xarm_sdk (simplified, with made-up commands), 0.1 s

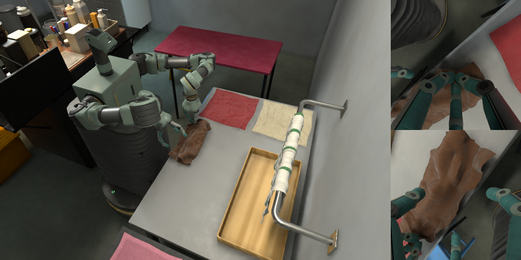R 370 -24 827, 57 0 -82, -82 0 -57, 108, tips 0 -62 146, 54 31 147, -53 31 147. L 406 105 840, 0 0 -100, 19 98 0, 0, tips 0 7 149, 8 -4 149, -8 -4 150. Base. Camera 839 -732 1769, -31 61 -73, 91 41 -4
right.set_servo_cartesian([370.3, -24.0, 826.9, -145.1, -0.3, -89.9])
right.set_gripper_position(644)
right.move_thumb(0.0, -61.8, 146.5)
right.move_index(53.6, 30.7, 146.7)
right.move_middle(-53.5, 31.0, 146.6)
left.set_servo_cartesian([405.8, 105.3, 839.9, -180.0, 0.2, 168.8])
left.set_gripper_position(2)
left.move_thumb(0.0, 7.4, 149.0)
left.move_index(7.7, -3.7, 149.5)
left.move_middle(-7.7, -4.0, 149.6)
base.move(0.0, 0.0, 0.0)

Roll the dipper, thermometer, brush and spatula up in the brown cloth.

right.set_servo_cartesian([370.5, -24.1, 826.9, -145.1, -0.3, -89.9])
right.move_thumb(0.0, -62.4, 146.5)
right.move_index(53.8, 30.8, 146.7)
right.move_middle(-53.2, 31.2, 146.4)
left.set_servo_cartesian([410.5, 109.9, 851.6, -180.0, 0.1, 168.7])
left.set_gripper_position(62)
left.move_thumb(0.0, -9.4, 140.1)
left.move_index(-13.2, 7.3, 136.5)
left.move_middle(13.2, 7.0, 136.7)
